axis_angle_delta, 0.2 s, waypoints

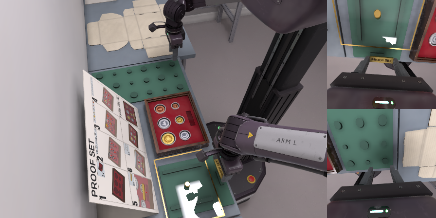R 223 -296 90, 0 0 -100, -15 -99 0, 49. L 281 240 65, 1 0 -100, -15 -99 0, 69. Base. Camera 562 462 822, -21 -55 -81, -93 37 -1

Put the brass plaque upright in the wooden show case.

right position: 0.0 0.0 0.0; rotation: 0.82 -0.54 0.18 0.1
left position: -0.1 -3.7 0.6; rotation: 0.50 0.79 -0.34 0.2; gripper: 6.0
base: 0.0 0.0 0.0
